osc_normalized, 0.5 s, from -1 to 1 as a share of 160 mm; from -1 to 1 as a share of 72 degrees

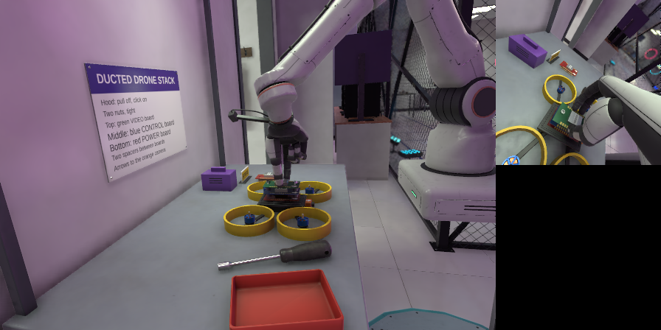R 533 69 958, 0 -3 -100, 0 -100 3, 35, tips 22 38 176, 33 93 177, 9 96 178, -14 61 80, -32 59 73. Base. Camera 383 887 1215, 28 -93 -25, -96 -27 -8

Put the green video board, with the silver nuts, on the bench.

[-0.003, -0.003, 0.003, 0.000, 0.000, 0.000, 0.49, -0.007, -0.056, 0.018, 0.002, -0.011, 0.005, 0.001, 0.030, 0.005, 0.001, -0.017, 0.080, 0.008, -0.018, 0.059, 0.000, 0.000, 0.000]
